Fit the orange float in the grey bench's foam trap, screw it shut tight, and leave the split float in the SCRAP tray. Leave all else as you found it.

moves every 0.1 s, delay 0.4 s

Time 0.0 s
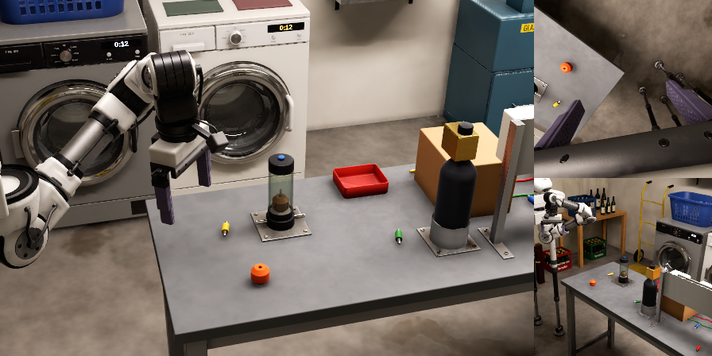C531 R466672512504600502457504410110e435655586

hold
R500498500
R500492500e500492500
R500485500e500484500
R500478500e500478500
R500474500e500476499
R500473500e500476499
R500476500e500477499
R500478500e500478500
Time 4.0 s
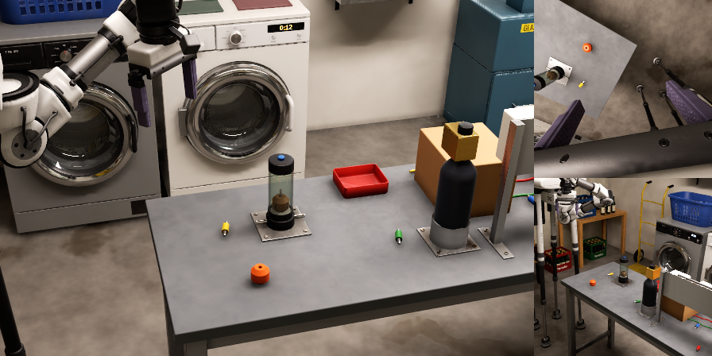C531 R457643540505600501443504418110e439625617

hold
hold
hold
hold
hold
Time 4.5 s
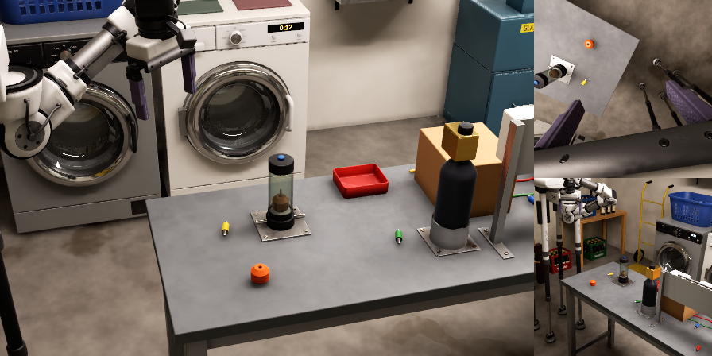C531 R456643545505600501441503420110e440625623

R506507509500509500490e500508507
R513515518501518500500e494511516
R521522528501527501500e486511524
R524526534501532501500e481510527
R526528536501535501500e481512527
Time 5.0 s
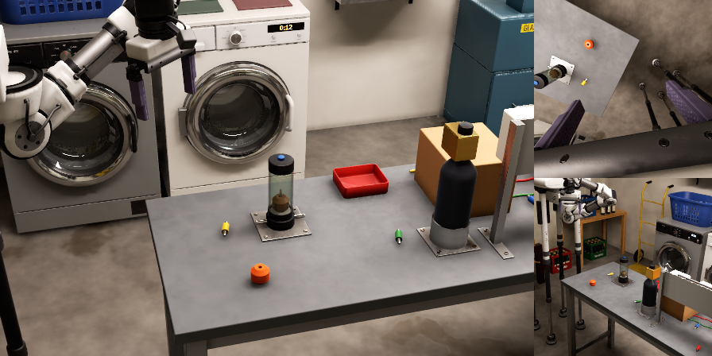C531 R456643545505600501440504420110e440625623

R527529537502537501500e484515524
R527529537502537501500e483513522
R527529537501537500500e484514520
R527529537501537500500e485512517
R527529537501538501500e487511514
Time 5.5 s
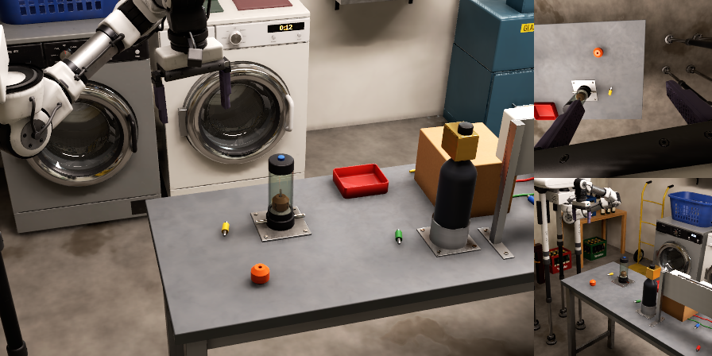C531 R468656561503600501407503463110e433632635

R527529537501537501500e490512512
R527529536500537500500e492513511
R527529537500537500500e494513509
R526530537501537500500e495511507
R526529537501537500500e498509504
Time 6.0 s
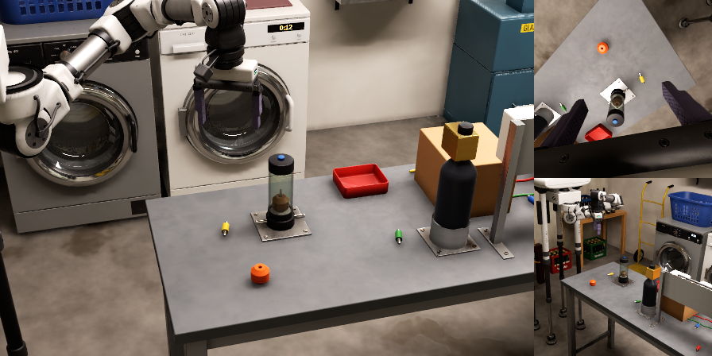C531 R482672581502600501404501529100e426639645

R527529536500537500500e501515504
R527530536500537500500
R525531534500536500500
R520534527500533500500
R514537519501529500500
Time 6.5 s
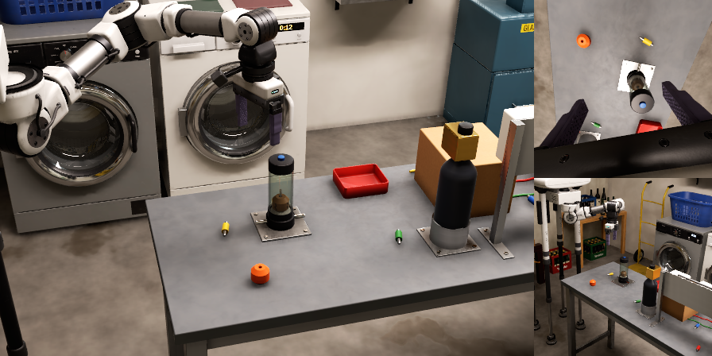C531 R496687601500600500443500582100e423645649

R508537509501523499500
R504536503500518499500
R501531500500514500500
R500525500500510500500
R500514500500505500500
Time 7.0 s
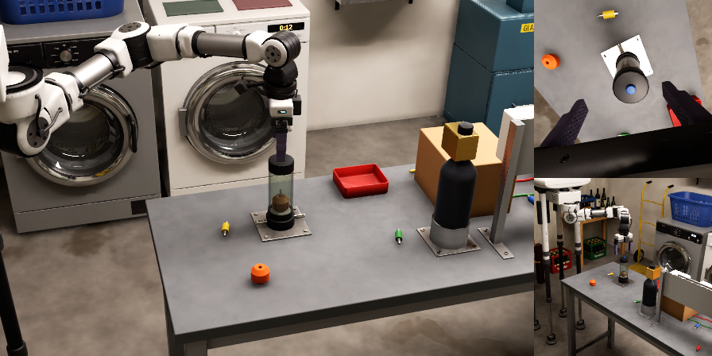C531 R507705615499600500498500600100e426657651

R500505500
hold
hold
R500505504500500500472
R500510507500500499460
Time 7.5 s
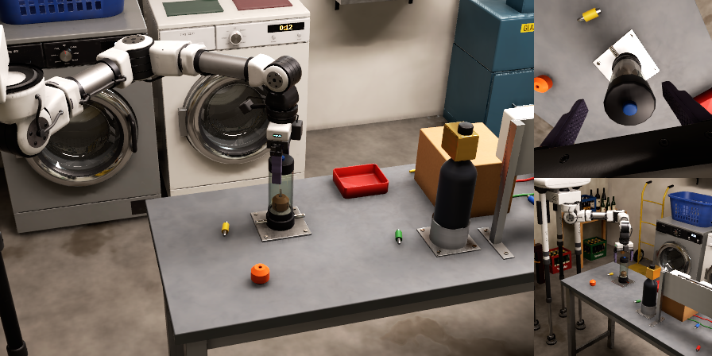C531 R507718615500600500517500598100e426665652

R500508506500500499460
R500503503500500500460
R500500501500500500460
R500500500500500500460
R500500500500500500460
R500500500500496500490
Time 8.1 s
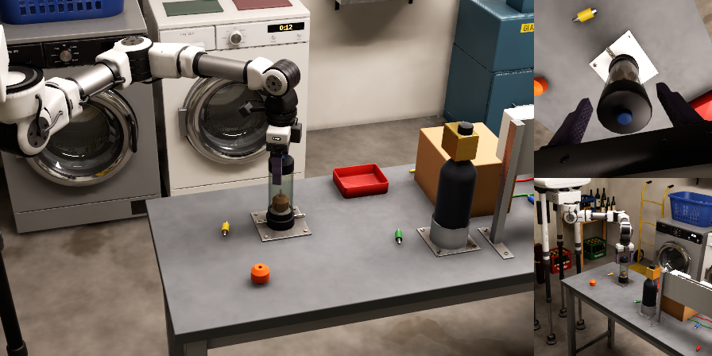C531 R507721617500600500517500599079e425667652

R500500500500478500490
R500500500500457500490
R500500500500446501500
R500500500500444501500
R500500500500444501500
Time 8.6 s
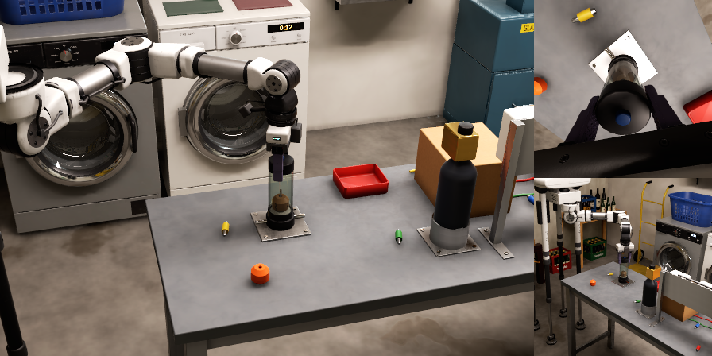C531 R507721617500600500516500599058e425667652

R500500501500444500500e500500500
R500500501500444500500
R500500501500444501500
R500500501500444501500
R499500501500444501500
